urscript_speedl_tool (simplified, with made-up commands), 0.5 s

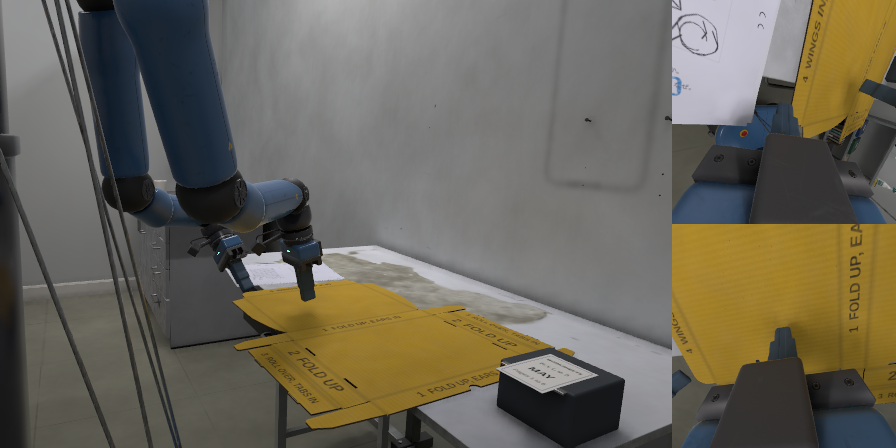R -48 323 1051, 19 98 11, 52 -1 -86, 0. L -209 355 1205, 54 74 -40, 39 -64 -66, 0. Base. Camera 1087, 1 15 99, 100 -4 0

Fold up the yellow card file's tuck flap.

right: speedl(in_tool([-0.012, -0.028, 0.062, 0.00, -0.04, -0.01]), a=5)
right: rq_move(255)
left: speedl(in_tool([0.000, -0.006, 0.002, -0.01, -0.01, -0.01]), a=5)
left: rq_move(255)
set_base([0.000, 0.000, 0.000])
